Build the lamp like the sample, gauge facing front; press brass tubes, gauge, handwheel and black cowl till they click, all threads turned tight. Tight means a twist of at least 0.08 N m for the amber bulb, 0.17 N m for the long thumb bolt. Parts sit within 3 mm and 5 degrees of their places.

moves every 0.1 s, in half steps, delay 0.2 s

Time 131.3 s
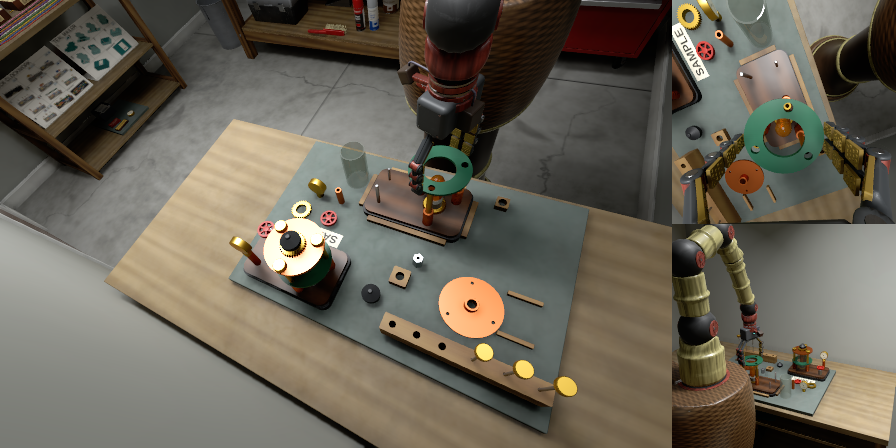C559 R527625346500600500573500569115e546470403

hold
hold
R500502503
R499508506
R499508506
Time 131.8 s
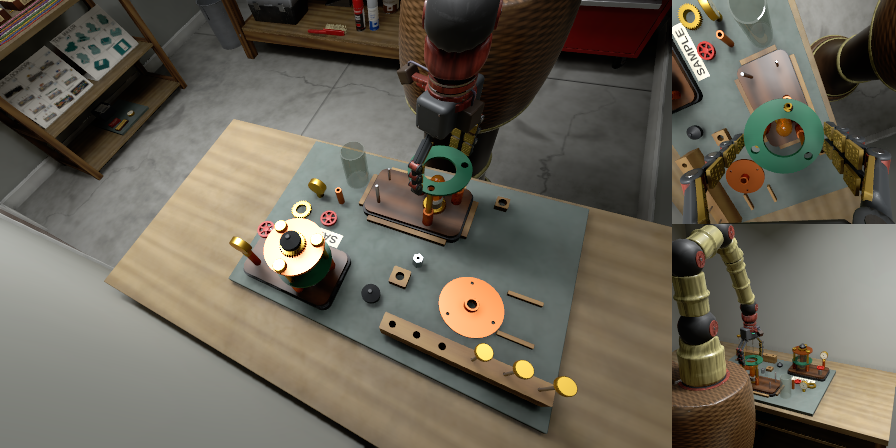C559 R526625345500600500573500569115e546470403

R500504503
R500502503
R500502503
R500502503
hold
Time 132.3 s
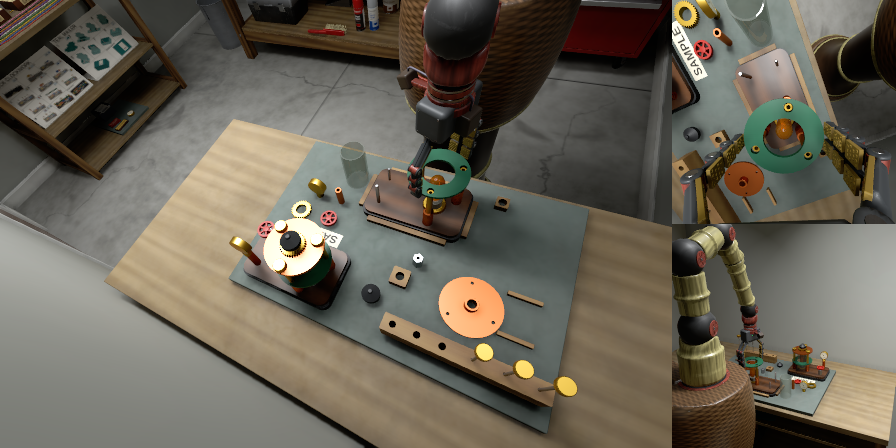C559 R526627346500600500573500569115e545471402

hold
R501498504
hold
hold
R500510503
R500526503
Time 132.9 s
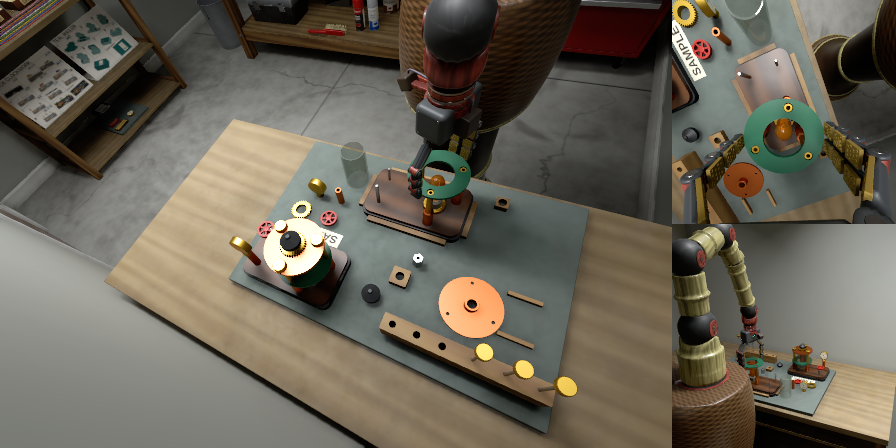C559 R526628346500600500573500569115e545472401

R500542503
R501548502
R500544503
R500534503
R501524504
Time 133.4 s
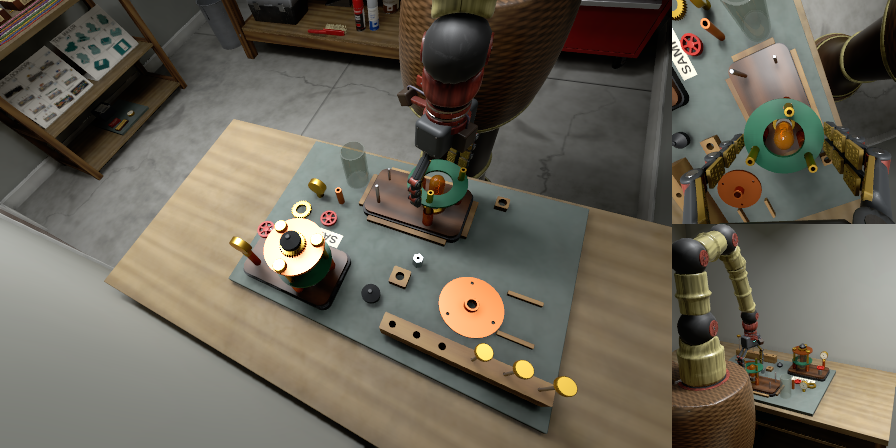C559 R526637345500600500573500569115e543478396

R501514504
hold
R500498503
hold
hold
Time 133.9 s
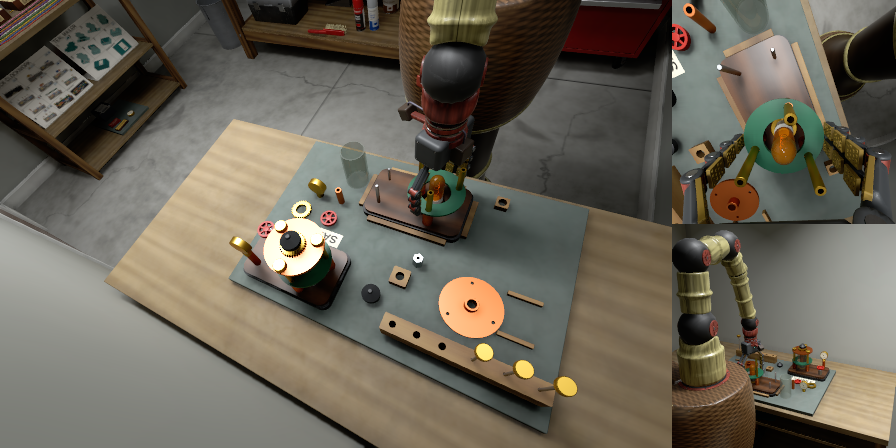C559 R526643346500600500573500569115e542482393

R500498503500500500511
hold
hold
hold
hold
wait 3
